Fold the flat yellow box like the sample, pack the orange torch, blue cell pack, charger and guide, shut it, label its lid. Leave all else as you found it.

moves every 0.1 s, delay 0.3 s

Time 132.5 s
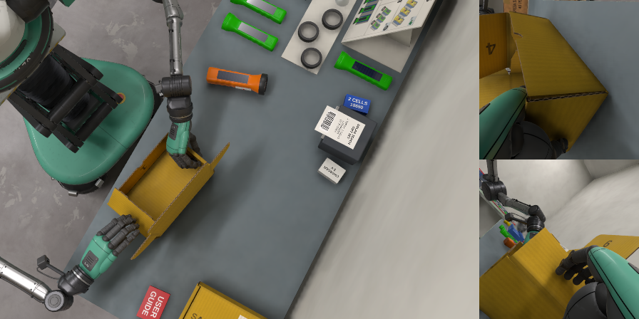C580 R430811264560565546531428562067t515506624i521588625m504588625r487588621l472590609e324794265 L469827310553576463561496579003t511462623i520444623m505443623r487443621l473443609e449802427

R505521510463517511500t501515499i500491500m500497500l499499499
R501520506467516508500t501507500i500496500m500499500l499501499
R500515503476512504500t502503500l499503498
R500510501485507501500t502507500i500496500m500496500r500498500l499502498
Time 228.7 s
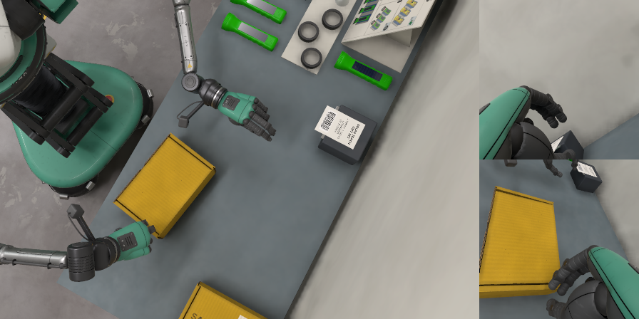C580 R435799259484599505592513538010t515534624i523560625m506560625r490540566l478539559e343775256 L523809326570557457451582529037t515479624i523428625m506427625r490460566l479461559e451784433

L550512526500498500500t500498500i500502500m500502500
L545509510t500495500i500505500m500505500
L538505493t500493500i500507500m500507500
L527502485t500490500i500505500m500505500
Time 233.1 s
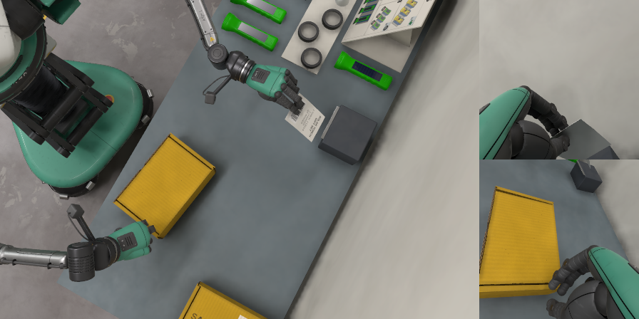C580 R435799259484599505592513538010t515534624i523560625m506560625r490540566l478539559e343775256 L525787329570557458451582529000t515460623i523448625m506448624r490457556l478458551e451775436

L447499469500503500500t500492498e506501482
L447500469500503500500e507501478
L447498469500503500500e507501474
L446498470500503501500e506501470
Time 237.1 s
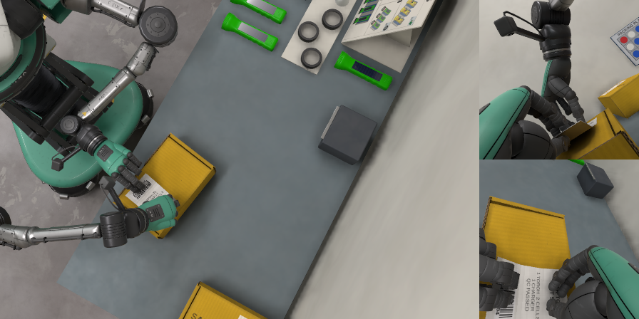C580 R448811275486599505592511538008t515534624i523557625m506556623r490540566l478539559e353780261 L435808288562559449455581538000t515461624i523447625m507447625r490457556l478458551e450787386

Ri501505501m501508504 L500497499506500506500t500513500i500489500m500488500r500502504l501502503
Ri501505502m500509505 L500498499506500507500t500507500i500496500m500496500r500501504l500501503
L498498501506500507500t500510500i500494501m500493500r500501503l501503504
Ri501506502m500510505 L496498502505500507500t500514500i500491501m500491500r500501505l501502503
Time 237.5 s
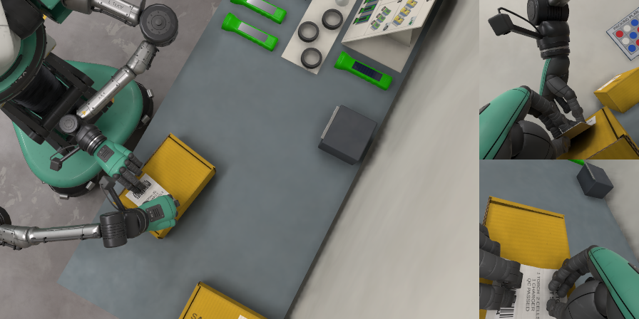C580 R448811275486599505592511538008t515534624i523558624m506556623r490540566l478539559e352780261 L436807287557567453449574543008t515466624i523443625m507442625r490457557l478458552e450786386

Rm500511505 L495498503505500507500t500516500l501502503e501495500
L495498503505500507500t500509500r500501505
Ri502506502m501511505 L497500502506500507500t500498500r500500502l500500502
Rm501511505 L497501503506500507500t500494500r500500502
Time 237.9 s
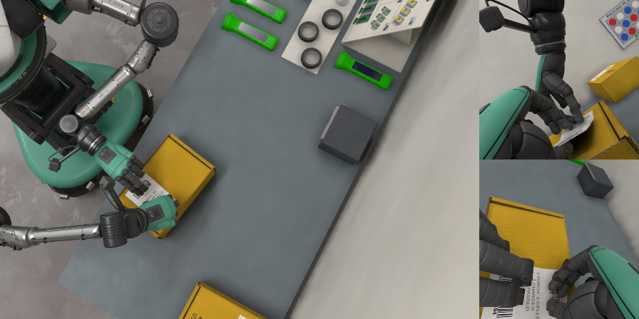C580 R448811275486599505592511538008t515534624i523558625m506557624r490540566l478539559e352780261 L435807288552574458443567547028t515477624i523434626m507433625r490459562l479461556e450785386

Rm501512506 L496501503505500506500t500495500
Ri501506502 L496501503504500505500r500500501l500500501
L498501502503500504500
Rm501513506
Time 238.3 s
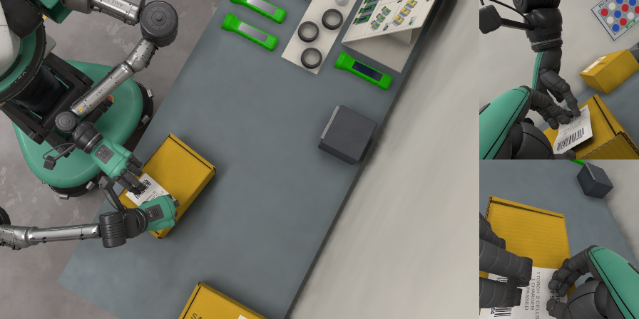C580 R448811275486599505592511538009t515534624i524559625m506558624r490540566l478539559e352779261 L432807290544582463437558552033t515478624i523430626m507430625r490460565l478461558e450785386

hold
L501501499
Rm501514506
hold
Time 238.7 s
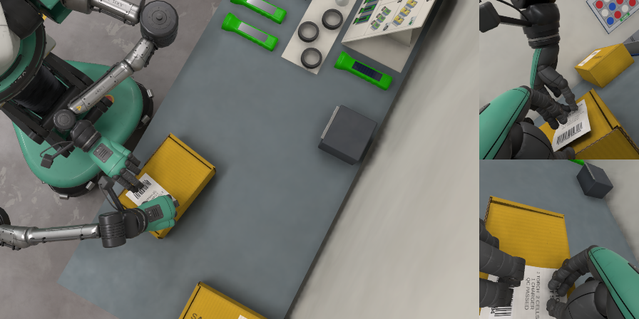C580 R448811275486599504592511538010t515534624i524559626m506558625r490540566l478539559e352779261 L431807291541585466435553554032t515477624i523430626m507430625r490460566l478461559e450785386

hold
Ri500506501 L503501498
Rm501515506 L504502498
hold
L502501499
Ri501504501m501516506
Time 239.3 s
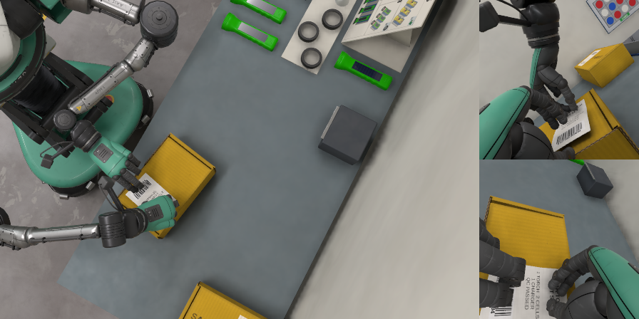C580 R448811275486599504592511538010t515534624i524560626m506558625r490540566l478539559e352779261 L431807290541585466435553554032t515477624i523430626m507430625r490460566l478461559e450785386

hold
L504498502500501500500
Rm501517507 L511486515501503500500
Ri501503501 L522476529502507501500t500504500i501496499m499496500e514484546
L532476540502513502500t500509500i501490499m499490500e513482573
L538485545503517503500t500509500i500490500e506485592
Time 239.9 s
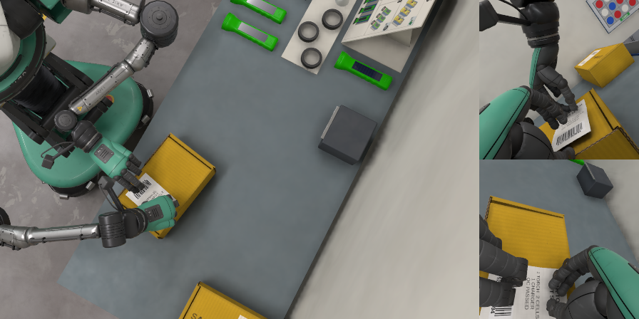C580 R448811275486599504592511538010t515534624i524561626m506558625r490540566l478539559e352779261 L433806292541585466436553555032t515477624i523430626m507430625r490460566l478461559e451784389

R502510498i500502500m501518506 L541490547504519503500m500494500e493486598
R501509498 L541491547504519503500e481485594
R495508503499499501500i500501500 L541490547504519503500
R489509508497499500500m501519506 L540491546503519503500
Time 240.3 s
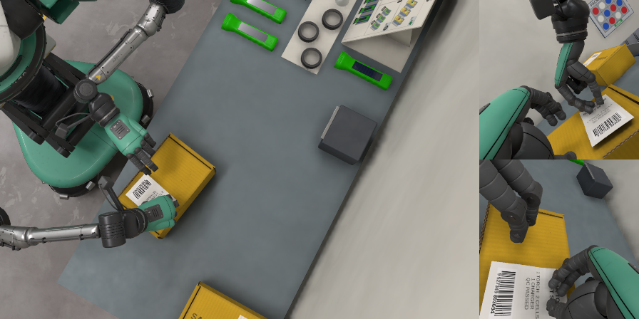C580 R448811275486599504592511537010t515534624i524561626m506558625r490540566l478539559e352780261 L446798309530587462447549570050t515485624i524420625m506420625r490460566l478461559e454778422

R484509513497499500500i500498500m501518506 L539490545503519503500
R482510514497500501500 L537490542502517502500
R481510514497500501500i500498499m501513505 L525492527501512501500
R481511514497500501500m502510504 L511497511
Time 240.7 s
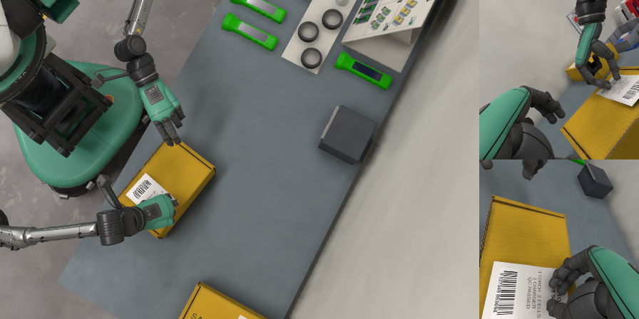C580 R445810277488599501592511538014t515534624i524562626m506563626r490540566l478539559e349780259 L461794327517590460465543583051t515486624i523420625m506420625r490460566l478461559e443772451

R481511514497500501500i500499500m502508504
R480512515497499502500m502505503
R479512515496499502500m502503503
R480511514496499502500m502501502
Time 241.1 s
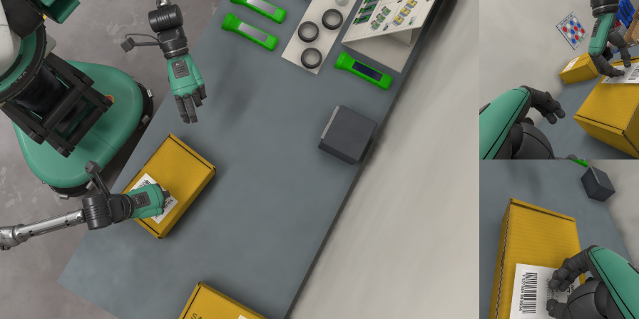C580 R440810281491599496593510536015t515534624i524560625m506568628r490540566l478539559e343781256 L467792335512590459474543587051t515486624i523420625m506420625r490460566l478461559e439771457

R486511509m501500502
R492508504m501500502
R495497499501501502500m501500502e498494498
R494484497501502501500t500497500i500503500m501503501
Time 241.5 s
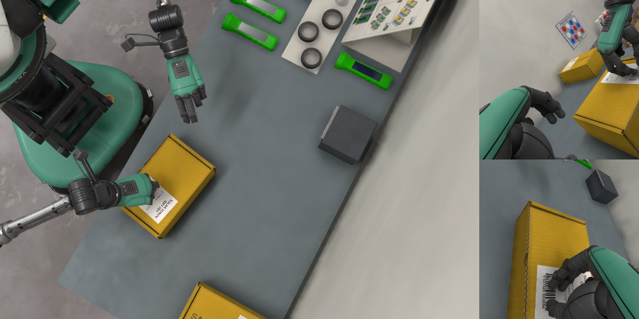C580 R433811287493599490593510536013t515534624i524559626m507565627r490540566l478539559e338781254 L467792335512591459474543587051t515486624i523420625m506420625r490460566l478461559e439771457

R491478492502504497500t500492500i500508500m500509500
R488478489502505493500t500487500i500513500m499510497
R485486485503507491500t500483500i500517500m499512497
R484490483503508490500t500486500i500514500m499509498
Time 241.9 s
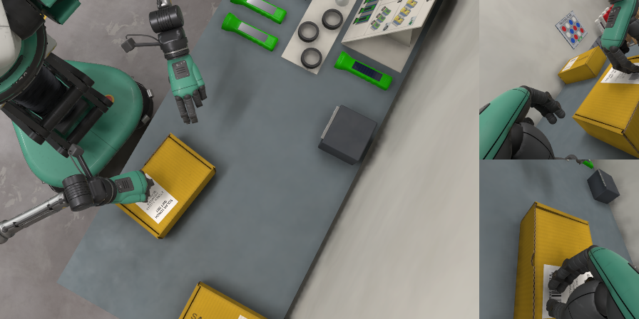C580 R432807286492599491593511535016t515533624i524561626m508566629r490540566l478539559e336779253 L467792334512591459474542587051t515486624i523420625m506420625r490460566l478461559e439772456

R483492483503508489500i500508500
R483492483503508489500
R483492483504508489500
R483492483504508489500
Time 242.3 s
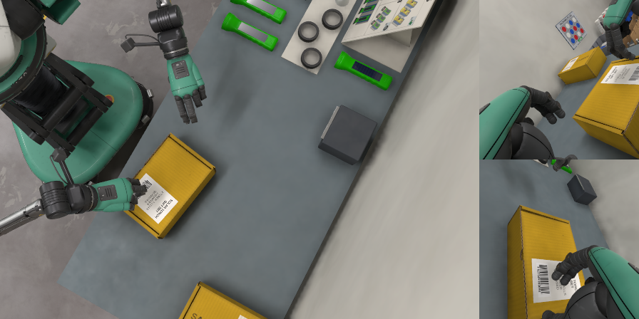C580 R425801280506600495597495524050t515514624i524580626m506580626r490540566l478539559e323780251 L467792334512591459474542587051t515486624i523420625m506420625r490460566l478461559e439772457

R483492484504508489500
R483492484503508490500
R483492484503508490500
R483492483503509489500
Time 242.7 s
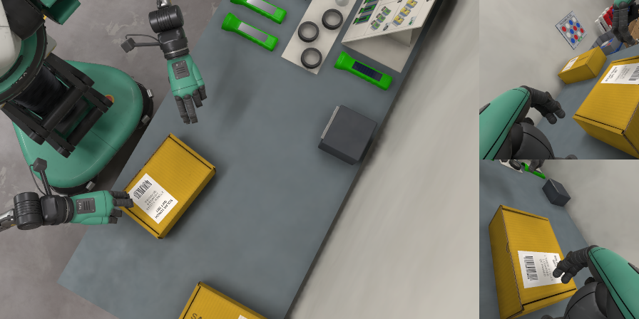C580 R420798274520598498597481514052t515513624i524580626m506580626r490540566l478539559e307781250 L467792334512591459474542587051t515486624i523420625m506420625r490460566l478461559e439772457

R483493483504509489500
R484493484504508489500
R490495490502505493500
R496497496
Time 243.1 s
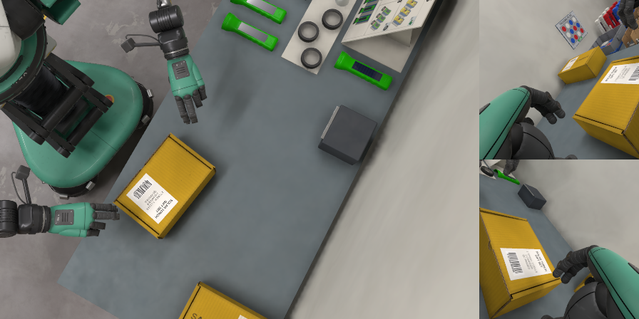C580 R414795268534594499594466501052t515513624i524580626m506580626r490540566l478539559e292778253 L467792334512591459474542587051t515486624i523420625m506420625r490460566l478461559e439772457

hold
hold
hold
hold
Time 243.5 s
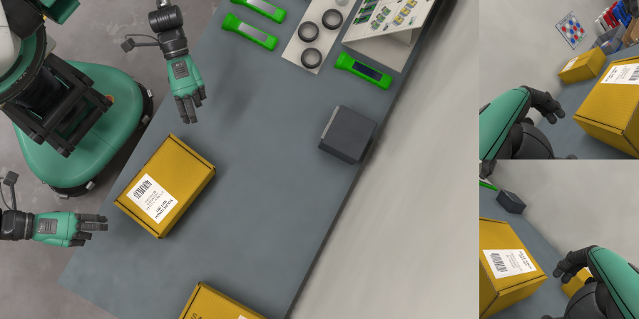C580 R411793264542591499591458495052t515513624i524580626m506580626r490540566l478539559e286776255 L467792334512591459474542587051t515486624i523420625m506420625r490460566l478461559e439772457

hold
L499499501
L498498501
hold
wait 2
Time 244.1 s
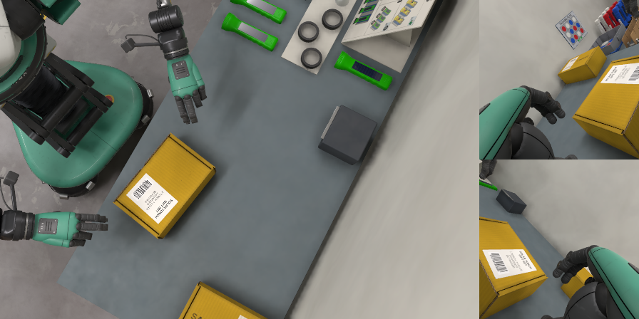C580 R411793264541591499591459495052t515513624i524580626m506580626r490540566l478539559e286776255 L467792334512591459474542587051t515486624i523420625m506420625r490460566l478461559e439771457

hold
hold
hold
hold
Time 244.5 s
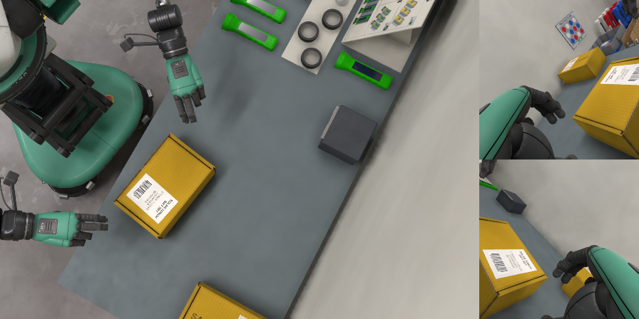C580 R411793264541591499591459495052t515513624i524580626m506580626r490540566l478539559e286777255 L466792334512591459474542587051t515486624i523420625m506420625r490460566l478461559e439771457

hold
hold
hold
hold
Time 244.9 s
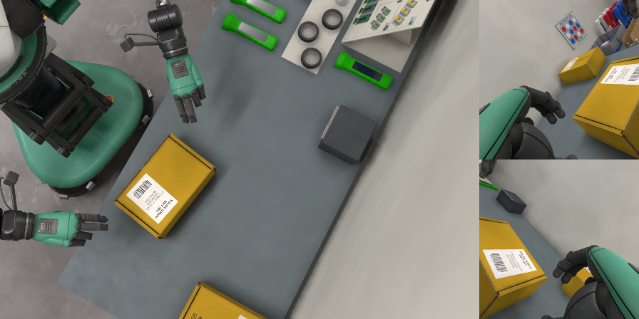C580 R411793264541591499591459495052t515513624i524580626m506580626r490540566l478539559e286777255 L466792335512591459474542587051t515486624i523420625m506420625r490460566l478461559e439771457

hold
hold
hold
hold
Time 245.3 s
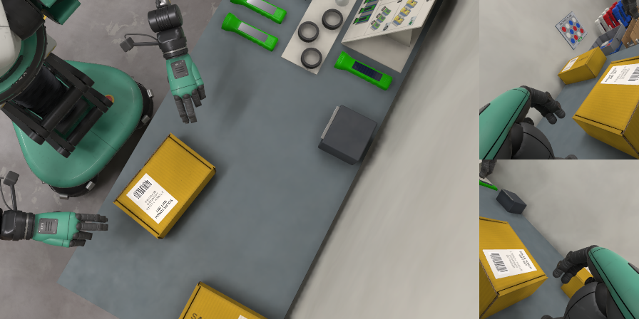C580 R411793264541591499591459495052t515513624i524580626m506580626r490540566l478539559e286777255 L466792335512591459474542587051t515486624i523420625m506420625r490460566l478461559e439771457

done
